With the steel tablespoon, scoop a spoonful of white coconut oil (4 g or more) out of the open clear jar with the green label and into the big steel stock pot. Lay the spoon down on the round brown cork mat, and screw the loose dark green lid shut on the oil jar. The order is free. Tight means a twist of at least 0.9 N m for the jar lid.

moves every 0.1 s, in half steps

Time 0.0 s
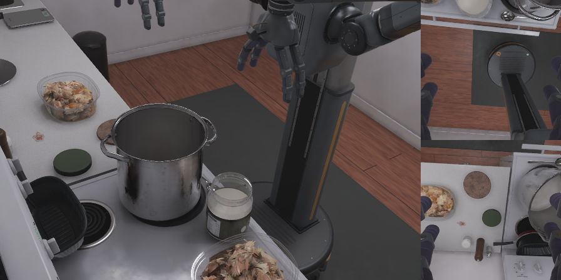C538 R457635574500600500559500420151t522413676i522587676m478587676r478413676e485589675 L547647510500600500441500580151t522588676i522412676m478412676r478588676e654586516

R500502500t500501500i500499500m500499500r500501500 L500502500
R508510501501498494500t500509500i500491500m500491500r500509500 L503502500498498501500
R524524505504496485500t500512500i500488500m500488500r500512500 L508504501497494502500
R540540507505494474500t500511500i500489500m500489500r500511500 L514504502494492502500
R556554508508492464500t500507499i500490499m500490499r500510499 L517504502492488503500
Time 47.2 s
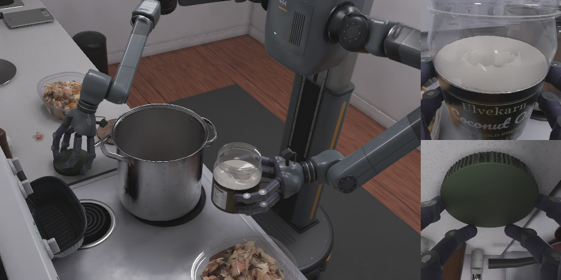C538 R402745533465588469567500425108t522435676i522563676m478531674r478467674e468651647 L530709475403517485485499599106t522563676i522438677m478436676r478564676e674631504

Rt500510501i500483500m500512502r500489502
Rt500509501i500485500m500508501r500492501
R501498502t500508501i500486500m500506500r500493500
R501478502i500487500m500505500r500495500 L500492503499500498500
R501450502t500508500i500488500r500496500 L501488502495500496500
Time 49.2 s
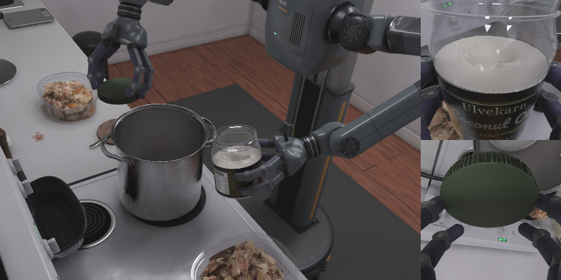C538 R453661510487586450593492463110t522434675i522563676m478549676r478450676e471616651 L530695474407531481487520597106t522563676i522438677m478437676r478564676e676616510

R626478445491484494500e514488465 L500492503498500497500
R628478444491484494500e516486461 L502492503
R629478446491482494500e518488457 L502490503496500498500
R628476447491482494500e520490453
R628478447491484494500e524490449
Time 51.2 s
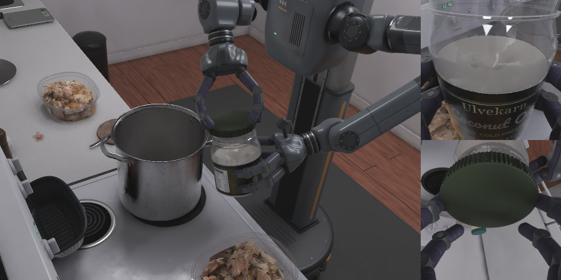C538 R523658478518575437598480504110t522434675i522563676m478549676r478450676e482618624 L530694475407532481488522597106t522563676i522438677m478437676r478564676e677615511

R498500504
hold
R501502504
hold
hold
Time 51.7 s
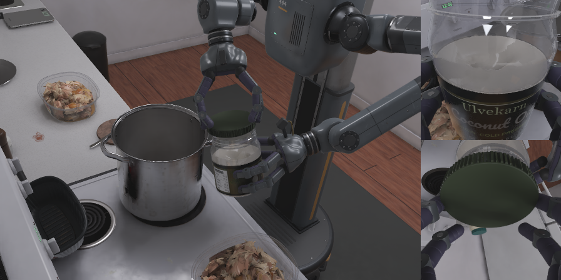C538 R523658478518575437598480504110t522434675i522563676m478549676r478450676e482619624 L530694475407532481488522597106t522563676i522438677m478437676r478564676e676615511

R502502503
R506506501
R507508500
R506510501
R506510501
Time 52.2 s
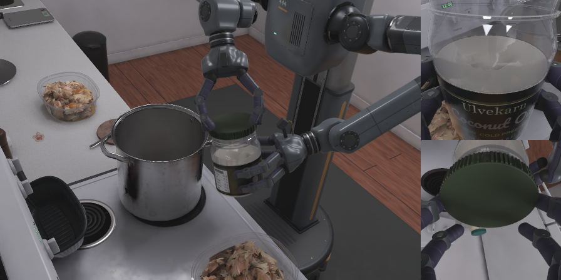C538 R524660477518575437598481504110t522434675i522563676m478549676r478450676e482619623 L530694474407532481488522597106t522563676i522438677m478437676r478564676e676615511

R504510502
R503510500
R503512500
R504512502
R504510502
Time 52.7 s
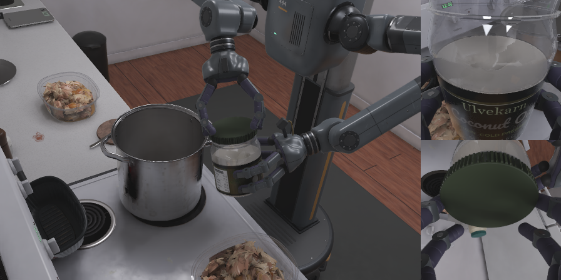C538 R524663477518576437598481504110t522434675i522563676m478549676r478450676e482620623 L530694475407532481488522597106t522563676i522438677m478437676r478564676e676615511

R503510500
R503510500e503494498
R503512500e503494498
R503512500
R501500504 L502496503
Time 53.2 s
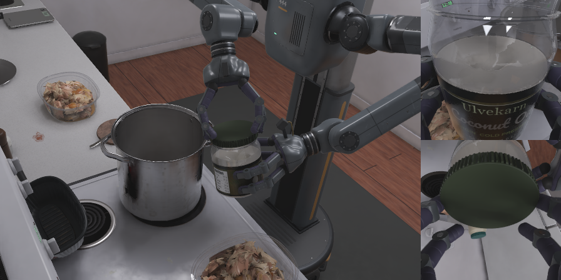C538 R525665476518575437598480504110t522434675i522564675m478549676r478450676e482620622 L530694474407533481487522597106t522563676i522438677m478437676r478564676e676615511

hold
hold
hold
hold
hold
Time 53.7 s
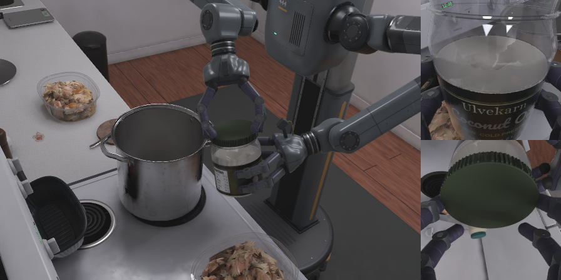C538 R525664476518575437598480504110t522434675i522564675m478549676r478450676e482620623 L530694474407532481488523597106t522563676i522438677m478437676r478564676e677615511

R498502501505522496500
R497502502508546491500
R497502502512560489500 L502496503
R497502502515570486500e543452470
R495502504516576485500
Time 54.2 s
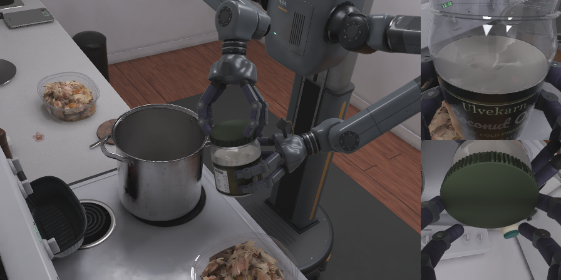C538 R523665477498581441588473460110t522434675i522564675m478549676r478450676e488613618 L530694475407532481488522597106t522563676i522438677m478437676r478564676e676615511

R496504505516576485500
R495504506513568488500e553472460
R495502506510556490500e548478467
R499500506505532494500e530488480
R501500504502510499500
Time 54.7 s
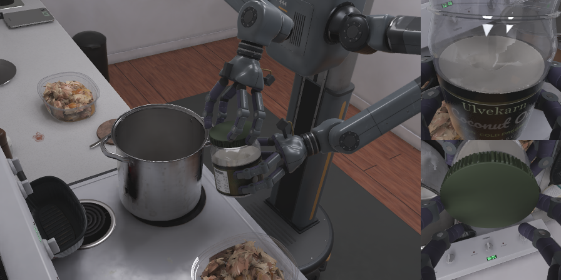C538 R521666478478588457550472418110t522434675i522564675m478549676r478450676e500607609 L530694474407532481488522597106t522563676i522438677m478437676r478564676e676615511

hold
hold
hold
hold
R503502500
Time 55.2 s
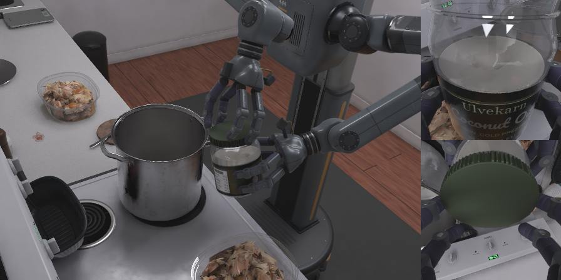C538 R521666478478588457550472418110t522434675i522564675m478549676r478450676e500607609 L530694474407533481488522597106t522563676i522438677m478437676r478564676e676615511

hold
R502502503
hold
hold
Rt500505501i500491501
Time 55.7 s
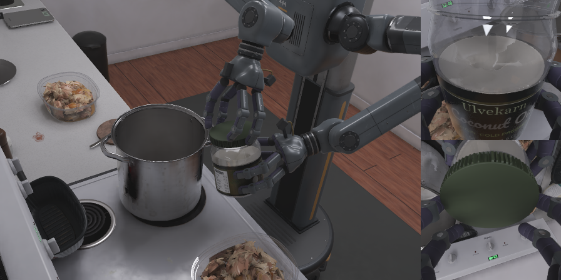C538 R521666478478588457550473418110t522434675i522564675m478549676r478450676e500607609 L530694474407532481487522597106t522563676i522438677m478437676r478564676e676615511

Rt500502500i500497500
Rt500499500i500501500
Rt500498500i500502500m500502500r500498500
Rt500497500i500503500m500504500r500496500
Rt500496500i500504500m500505500r500495500
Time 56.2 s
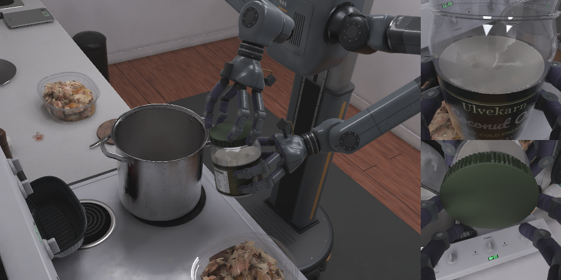C538 R521666478478588458550473418115t522431675i522566675m478551676r478449676e500607609 L530694474407532481488522597106t522563676i522438677m478437676r478564676e676615511

Rt500493500i500510500m500518500r500482500
Rt500498500i500507500m500517500
Rt500501501i500501501
Rt500503501i500496501
hold
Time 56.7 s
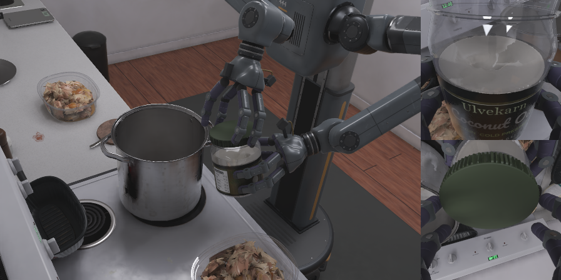C538 R521666478478588457550473418124t522429676i522572676m478569676r478431676e500607609 L530694474407532481488522597106t522563676i522438677m478437676r478564676e676615511

Rt500502500i500498500
hold
hold
R500498503502498499500
R499488506506478498500
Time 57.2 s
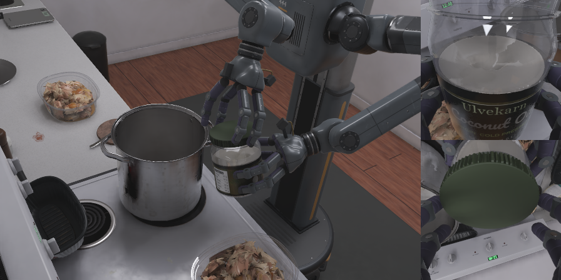C538 R521666478479588458550473418120t522431676i522570676m478569676r478431676e500607609 L530694474407532481488522597106t522563676i522438677m478437676r478564676e676615511

R500480510509452498500
R498484511513438498500
R500496510516430498500e482544493
R505502506516426498500e492558479
R507504502516424498500e510552467
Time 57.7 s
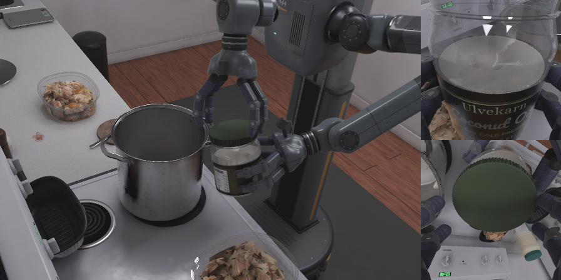C538 R522663480504593464588480457120t522431676i522570676m478569676r478431676e495617608 L530694475407532481488522597106t522563676i522438677m478437676r478564676e677615511

R507506502514422499500
R508504504509418506500
R506502505503416510500
R504502505494412515500e527500480
R501504504483410518500
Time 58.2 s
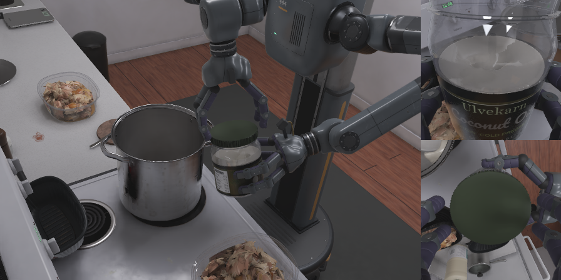C538 R524664480520596481594487532120t522431676i522570676m478569676r478431676e502624600 L530694474407532481487522597106t522563676i522438677m478437676r478564676e677615511

R500502503480410520500
R500504503482410519500e503502500
R504506502482410519500
R504510499482412519500
R504514499482422516500
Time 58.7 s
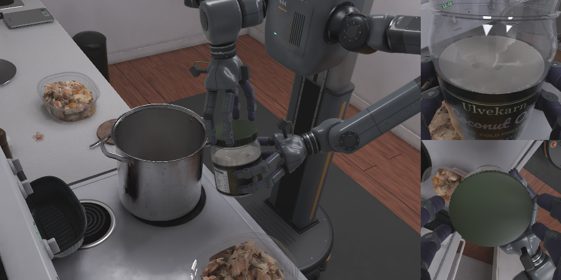C538 R525665480520596480535512593120t522431676i522570676m478569676r478431676e502627599 L530694474407532481488522597106t522563676i522438677m478437676r478564676e676615511

R503516500485436514500e497504502
R501510502492462509500
hold
hold
hold
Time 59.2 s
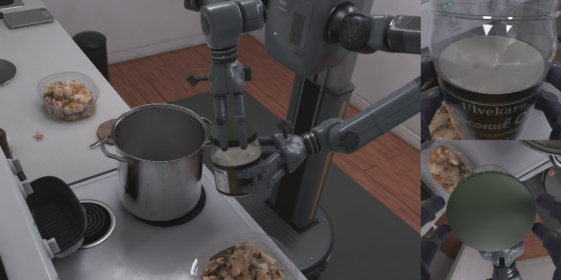C538 R525668480519596480504519598120t522431676i522570676m478569676r478431676e502629599 L530694474407532481488522597106t522563676i522438677m478437676r478564676e676615511

Rt500507500i500492500m500492500r500508500
Rt500511500i500488500m500488500r500512500
Rt500510500i500488500m500488500r500512500
Rt500507500i500501500m500499500r500501500
R501500504t500502501i500487501m500487501r500513501
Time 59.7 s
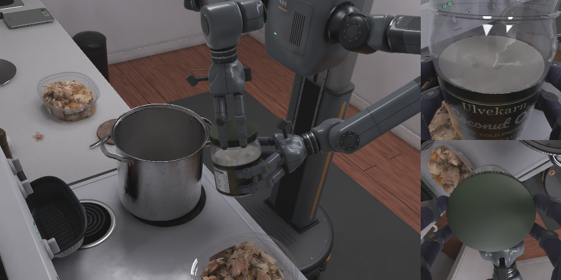C538 R525668480519596480505519598105t522439676i522563676m478562676r478438676e502629599 L530694474407532481488522597106t522563676i522438677m478437676r478564676e676615511

Rt500512501i500471499m500471499r500529499
Rt500523499i500456495m500457495r500543495
Ri500459494m500460494r500543494
Rt499524498i500460495
hold
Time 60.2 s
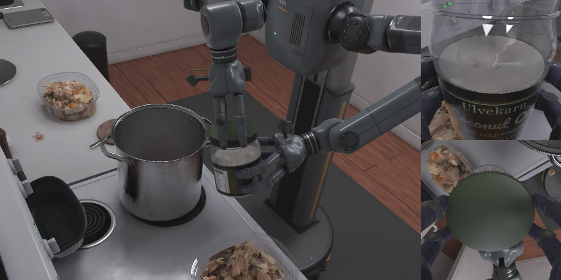C538 R525668480519596480505519598101t523440676i522560676m478558676r478439676e502629599 L530694474407532481488522597106t522563676i522438677m478437676r478564676e676615511

hold
hold
hold
hold
R500500503500512497500
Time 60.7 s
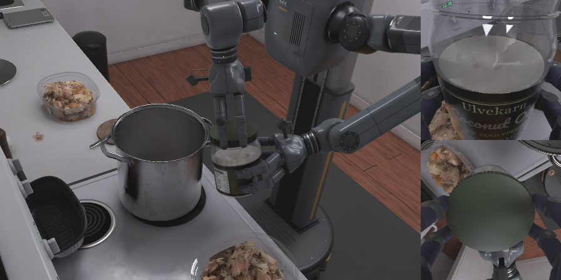C538 R525668480519596480505519598101t523440676i522560676m478558676r478439676e502629599 L530694474407532481488522597106t522563676i522438677m478437676r478564676e676615511

R500500503507536492500
R501500502513560488500
R501500502515580484500e502480503
R502500503517590482500e500472507
R501500504518592481500
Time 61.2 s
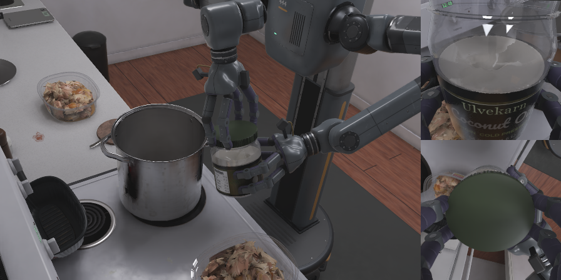C538 R525668480519596480562504579101t523440676i522560676m478558676r478439676e502626599 L530694474407532481488522597106t522563676i522438677m478437676r478564676e676615511

R500500503518592481500e506482501
R500500503518594481500
R501500502518596481500
R500502503520596480500e506486501
R500502503520596480500
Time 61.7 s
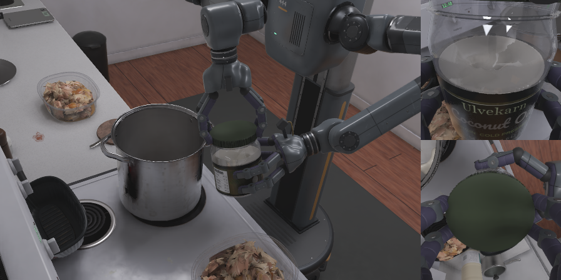C538 R525668480520596480598479498101t523440676i522560676m478558676r478439676e502623600 L530694474407532481488522597106t522563676i522438677m478437676r478564676e676615511

R501500504520598480500
R501500504520598483500e506482501
R501500504520596483500
R501502504520596480500e507480500
R500502503520596480500
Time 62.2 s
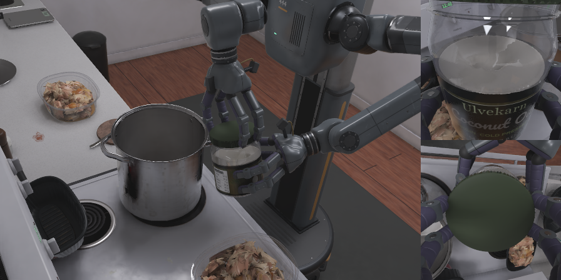C538 R525668480520596480550473418101t523440676i522560676m478558676r478439676e503620600 L530694475407532481488522597106t522563676i522438677m478437676r478564676e676615511

R500500503521596482500
R502502503520598480500e508480501
R502502503520598480500
R501500504520596480500e510480497
R501500504520596480500
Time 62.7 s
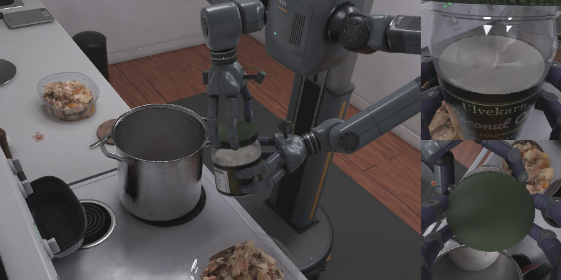C538 R525668479520596480457490410101t523440676i522560676m478558676r478439676e504616601 L530694474407532481488522597106t522563676i522438677m478437676r478564676e676615511

R502500503520596480500e512480499
R502502503520596480500
R502502503520594480500e513480500
R501500504518586481500
R501500504515576484500
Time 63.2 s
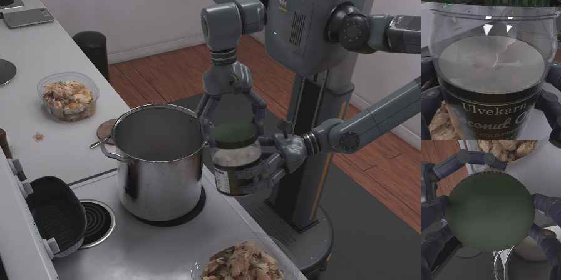C538 R525668480520596480404515478101t523440676i522560676m478558676r478439676e507611601 L530694474407532481488522597106t522563676i522438677m478437676r478564676e676615511

R502500503512564486500e509486498
R501502502512554489500
R501500502510544490500
R502500503507534492500
R502502503505528494500e507488502
